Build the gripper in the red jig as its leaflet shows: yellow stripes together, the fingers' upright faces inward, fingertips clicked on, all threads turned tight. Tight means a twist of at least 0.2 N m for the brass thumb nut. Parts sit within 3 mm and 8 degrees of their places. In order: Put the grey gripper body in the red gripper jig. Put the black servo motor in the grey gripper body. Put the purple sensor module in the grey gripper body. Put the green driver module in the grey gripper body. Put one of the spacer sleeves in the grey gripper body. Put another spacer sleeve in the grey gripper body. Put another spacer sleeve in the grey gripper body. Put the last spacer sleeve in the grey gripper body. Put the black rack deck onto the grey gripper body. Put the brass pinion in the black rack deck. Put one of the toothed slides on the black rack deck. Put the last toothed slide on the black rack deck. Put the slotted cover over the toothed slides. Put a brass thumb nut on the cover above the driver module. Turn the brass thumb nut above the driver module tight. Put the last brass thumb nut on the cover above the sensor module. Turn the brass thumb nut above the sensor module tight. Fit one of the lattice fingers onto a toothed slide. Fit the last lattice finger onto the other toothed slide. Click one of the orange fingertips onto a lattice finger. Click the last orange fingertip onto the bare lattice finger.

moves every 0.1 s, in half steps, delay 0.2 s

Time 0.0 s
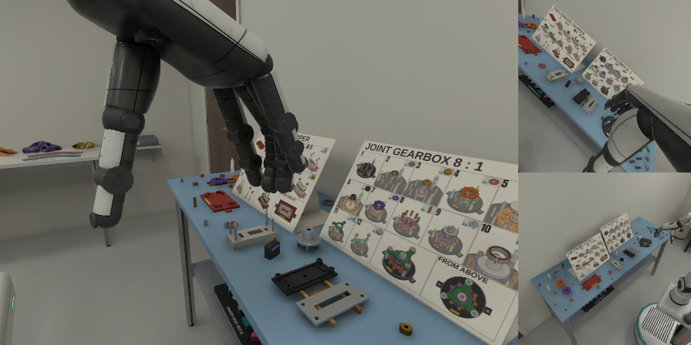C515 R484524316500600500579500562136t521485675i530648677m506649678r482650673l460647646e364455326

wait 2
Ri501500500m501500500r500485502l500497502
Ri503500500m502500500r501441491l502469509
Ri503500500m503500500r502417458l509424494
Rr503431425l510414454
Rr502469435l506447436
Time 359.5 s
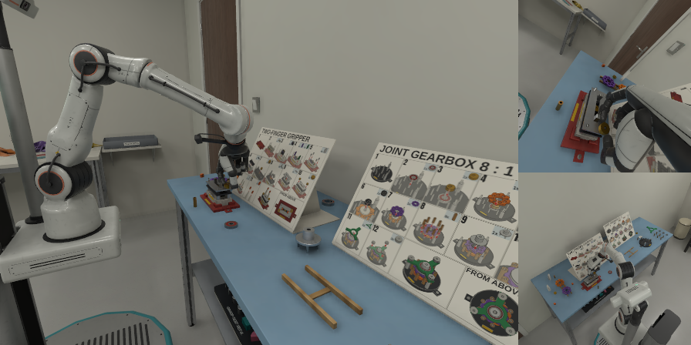C515 R471581489500600503481497598008t511543655i538584656m509563599r486558589l469558580e386479454

Rt498503500i501498500
Rt502505500i499496500
Rt505507499i496493498
Rt507508498i495491497
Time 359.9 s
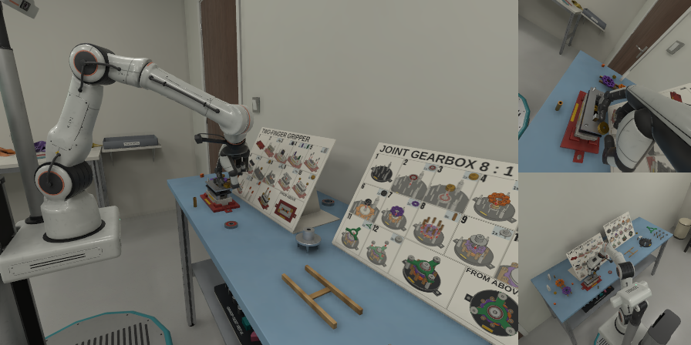C515 R471581489500600503481497598006t508545655i541582656m509563599r486558589l469558580e386479454

Rt506505499
Ri496495498
hold
hold
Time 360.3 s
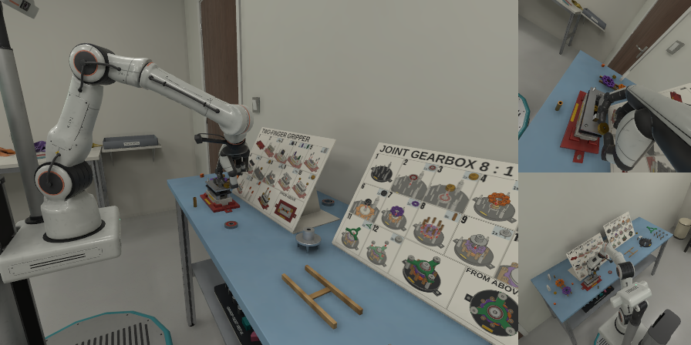C515 R471581489500600503481497598000t511549655i539578656m509563599r486558589l469558580e386479454

Rt505504498
hold
Rt506504498i497495497
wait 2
Rt500498500i501501500
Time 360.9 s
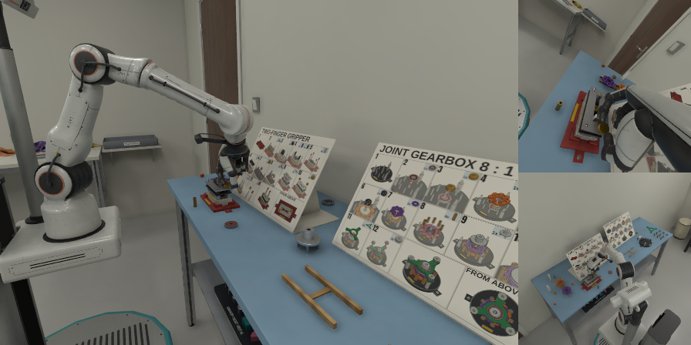C515 R471581489500600503481497598001t511549655i537579657m509563599r486558589l469558580e386479455

Rt498496500i503504500
Rt498496500i503504500
Rt497498500
Ri502501500
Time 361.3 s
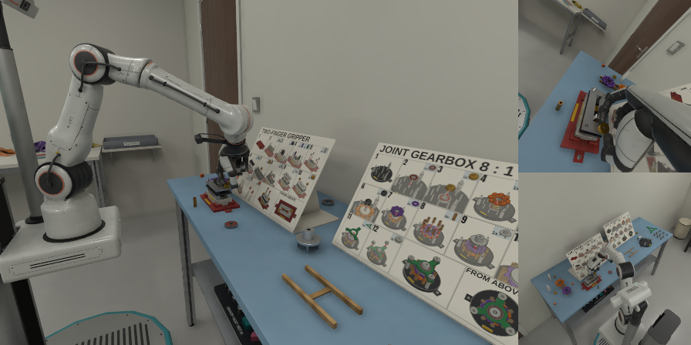C515 R471581489500600503481497598004t511546655i538580656m509563599r486558589l469558580e387479454

Rt498501500
Ri502500501
Rt501503500i500498500
Rt504506499i498495499
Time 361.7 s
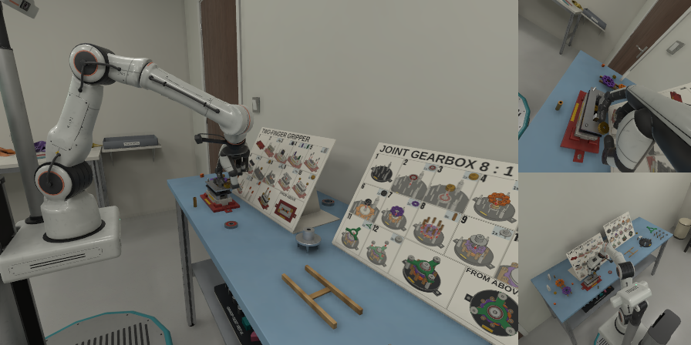C515 R471581489500600503481497598006t508545655i540582656m509563599r486558589l469558580e386479454

Rt506508499i495492498
Rt507506499i495493498
hold
hold
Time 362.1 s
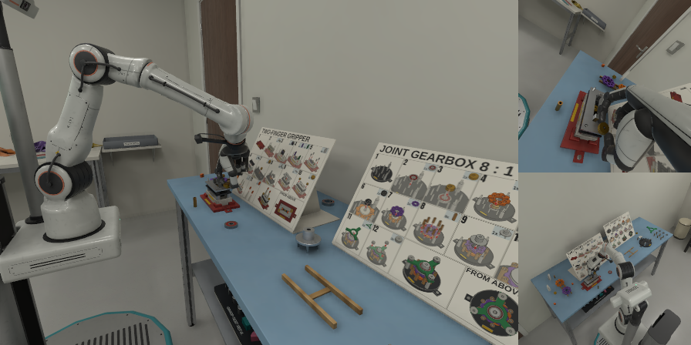C515 R471581489500600503481497598001t510549654i539579656m509563599r486558589l469558580e386479455

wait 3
Ri497495497
hold
hold
Rt504506498
Rt502502499i499498498
Rt498497500i502502500
Rt497495500i503504500
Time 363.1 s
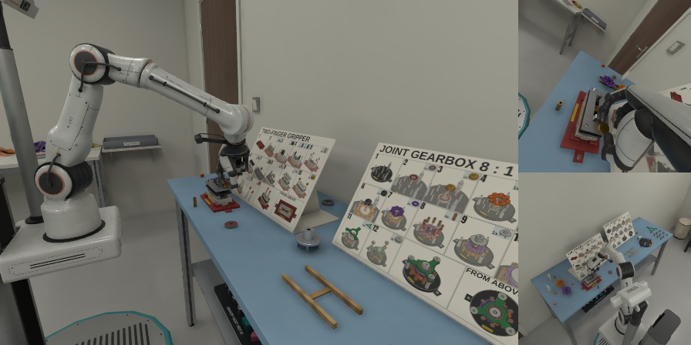C515 R471581489500600503481497598001t511549655i537579657m509563599r486558589l469558580e386479455

Rt500494500i501505500
Rt506493500i495507500
Rt512494500i490507501
Rt513496500i489505501
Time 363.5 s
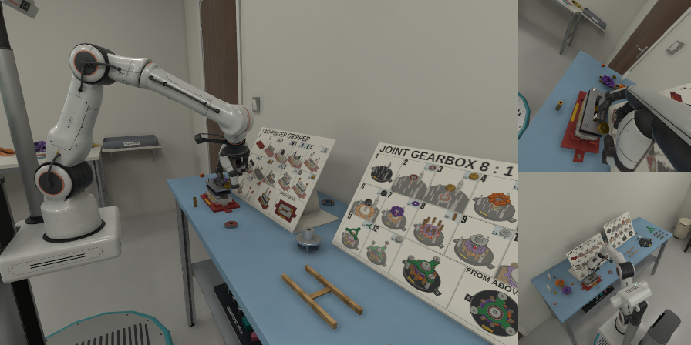C515 R471581489500600503481497598010t511542655i538584656m509563599r486558589l469558580e386479454

Rt498501500i501500500
Rt502502500i498503500m500499505r500500503l500499501
Rt504502500i495504500m500499507r500499504l500499502
Rr500500503
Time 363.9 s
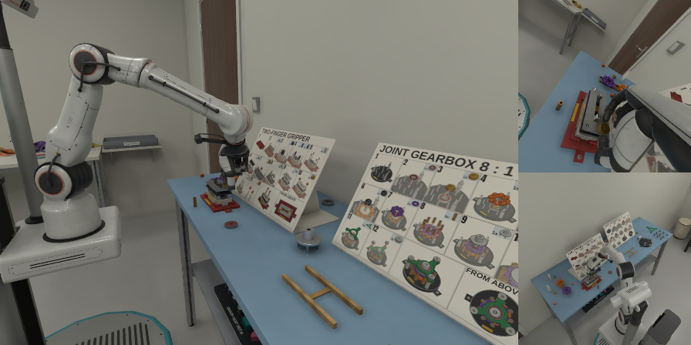C515 R471581489500600503481497598014t518540655i532589657m509562600r486558590l469558581e386478454

R499500496498500501500r500500502l500499502
R500502492494498502500t501503500i500498500l501498503
R500502492t500506500i500494500
hold
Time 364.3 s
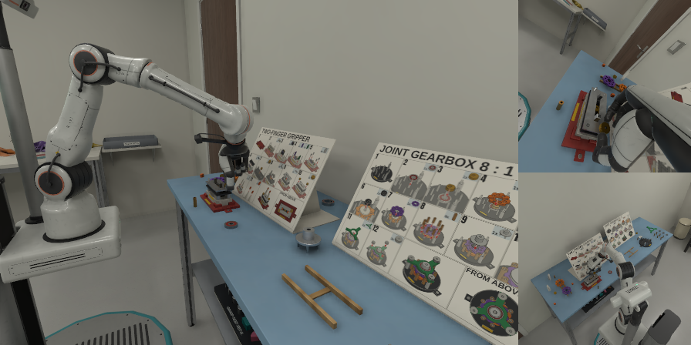C515 R471581488499600501480499598014t524541655i525592657m509562606r486557593l469556584e387479455

Ri501495500
R499500498t500498500i500500499
Rt500502497i501494497m500500498r500500499l500501499
Rt501509495i502488494m500500495r500500496l501501496
Rt502516492i503482491
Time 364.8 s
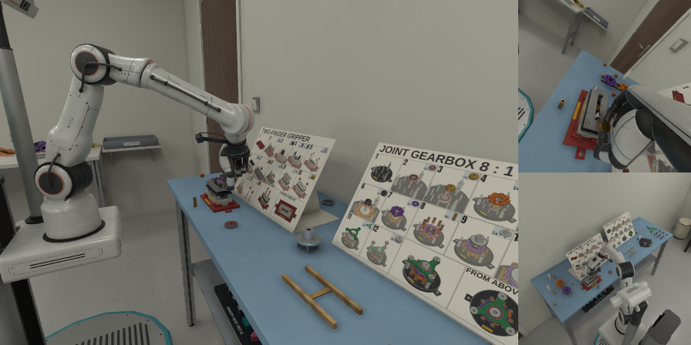C515 R471581487499600500480500598008t524545655i525588657m509562606r486557593l470555585e387479455

Rm500500495r500500496l501501496
R498496499499500498500t501516494i503482492m500500495r499500496l501501496
Rr499500496
Rm500500496r500501496l500501497
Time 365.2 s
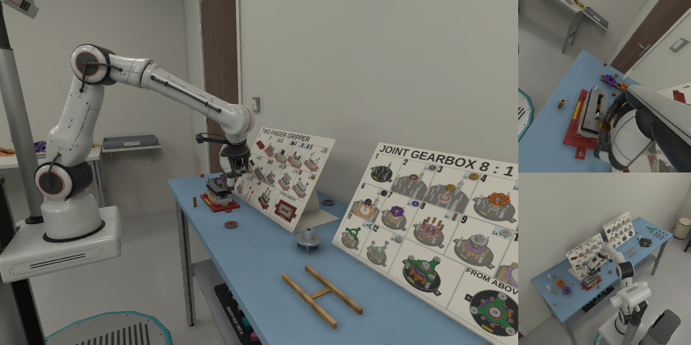C515 R471582487499600500480500598005t525547653i525586656m509562600r486557589l470556581e387479455

Rt502516493m500500496r500501496l500500497
Rm500500496r500501496l500501497
R499498496500506500500m500500496r500501496l500501497
R499498496500514500500
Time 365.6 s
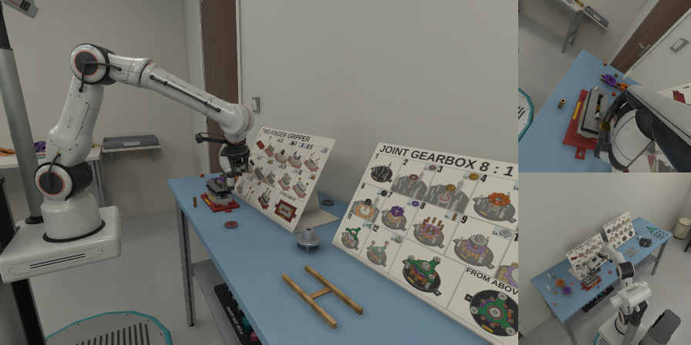C515 R471582488500600500480500598005t524547654i525586656m509562594r486558584l470557576e387479455

R499498496500516500500m500501497r499502498l500501498
R499498496500518500500
R499498498500518500500
R499498498499518498500
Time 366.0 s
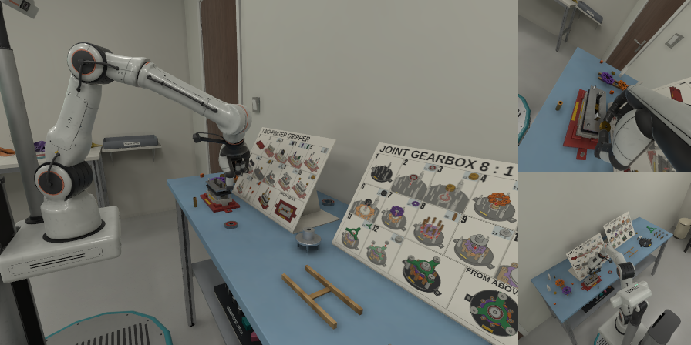C515 R471582487499600500490500599005t523548654i525586656m509563590r486560580l469559573e384477454

R499498496499520498500m500501500r500501499
R499498496500520500500
R499498498502520499500
R501498498501518498500
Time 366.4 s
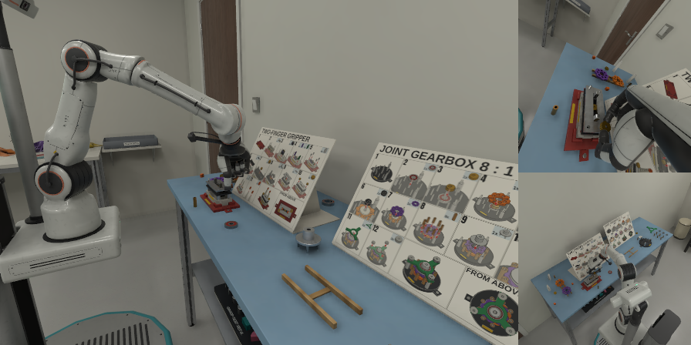C515 R471582487499600499502501600005t523548654i525586656m509563589r486560580l469559573e381476454

R499498496499518498500
R499498496499520498500
R499498498500520500500
R499498496500520500500
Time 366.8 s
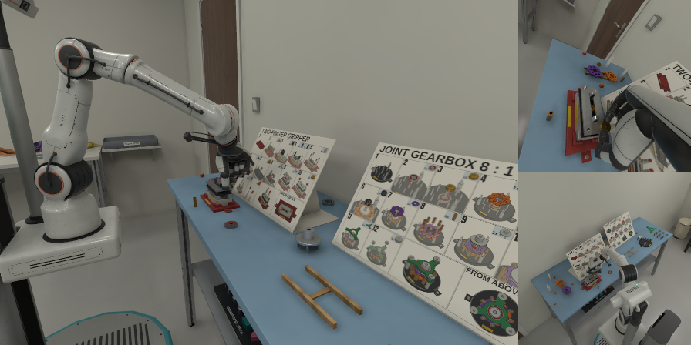C515 R471582487499600500516500599006t523548654i525586656m509564589r486561579l469559572e377475454

R501498496499518498500
R501498496499518498500
R499498496500520500500
R499498496500520500500t505515493
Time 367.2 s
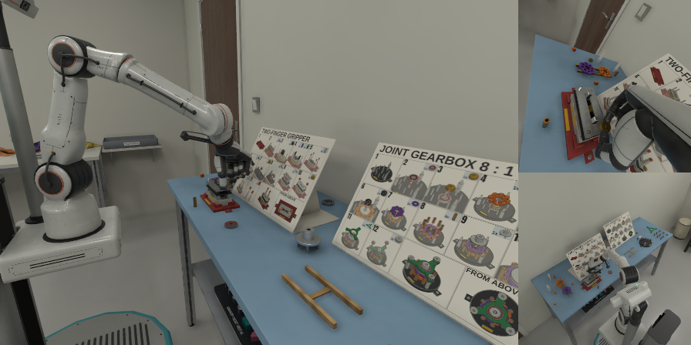C515 R471582487499600500529500596006t522548654i525586656m509564589r486561579l469559572e373474454

R499498496499518498500
R499498496499520498500
R499498496501520498500
R499498496502520499500
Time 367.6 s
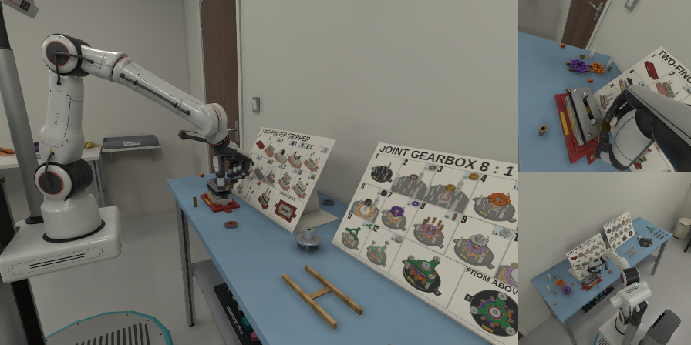C515 R471582487499600500542501591006t523548654i525586656m509564589r486561579l469559572e369473454

R499498496500520500500
R499498496500520500500
R499498496499518498500
R499498496499518498500
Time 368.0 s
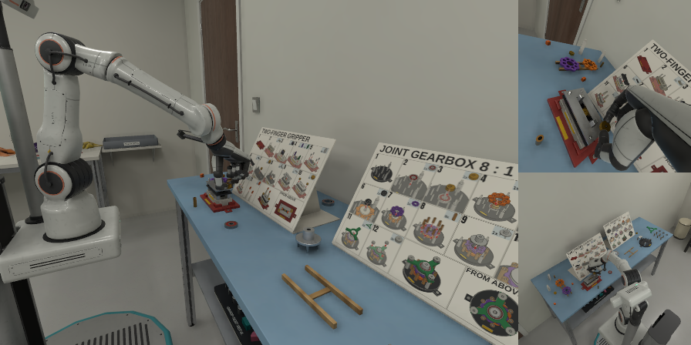C515 R471582487499600500555500584006t523547654i525586656m509564589r486561579l469559572e365472454

R499498496499520498500
R499498498500520500500
R499498496500520500500
R499498496500520500500
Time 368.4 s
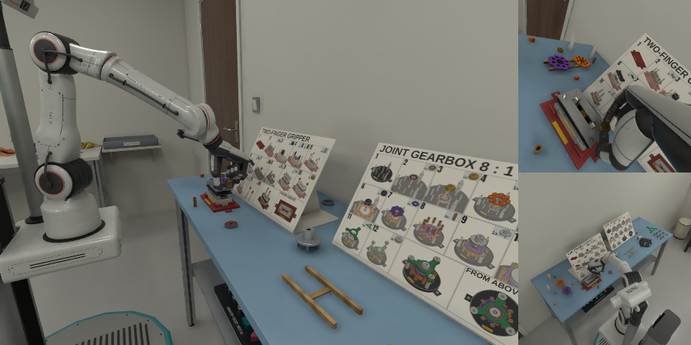C515 R471582487499600500566500575006t523547654i525586656m509564589r486561579l469559572e361471455

R499498496499514498500
hold
hold
R499498498500500500500
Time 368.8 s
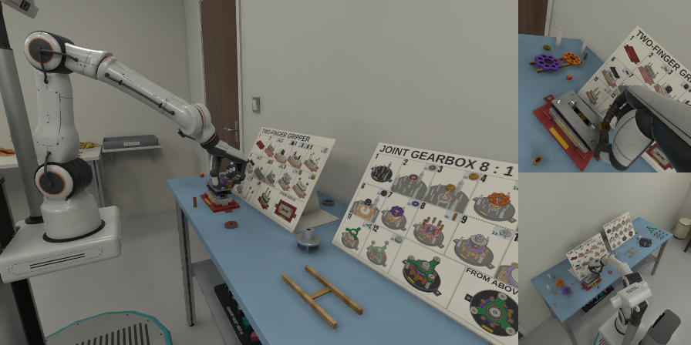C515 R471582487500600500575500566006t523547654i525585656m509564589r486561579l469559572e358471455

Rt505516493
hold
hold
R499498498500500500500
hold
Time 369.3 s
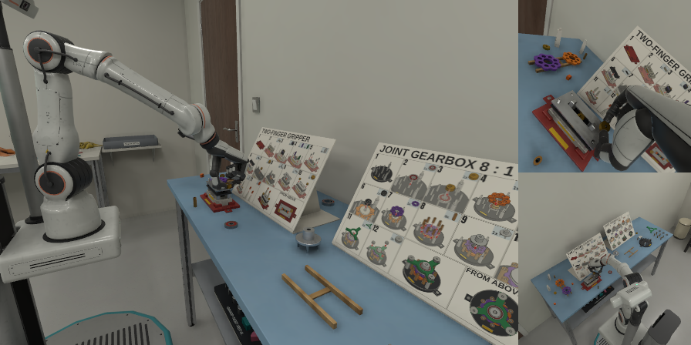C515 R471582487500600500574500567006t524547654i525585656m509564589r486561579l469559572e358471455

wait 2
Rt504514495i503486493
Rt502506498i501494497
Rt500499500i500500501
Ri499501500
Rt500498500i499501500
R498500501t500498499i500502499r501500500l499500500
R498500501t500495500i499504499m500500501r501500501l499500501
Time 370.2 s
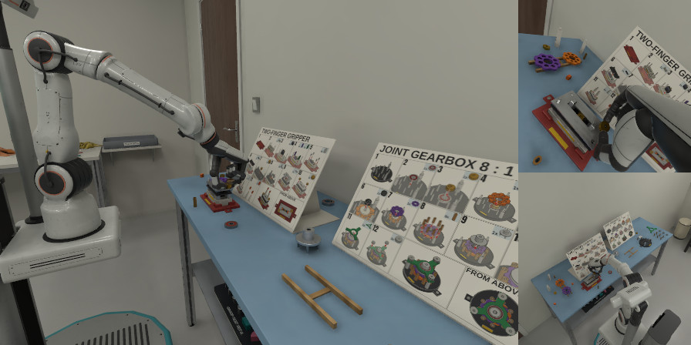C515 R471581486500600500574500567009t524545654i525588657m509564589r486561579l469559572e358471455

Rt500494500i499507499m500499507r501496504l499500504
Rt500496501m500497510r499497509l502497507
Ri500503500m500498511r499499506l501498504
Rm499500508r499499504l502497505
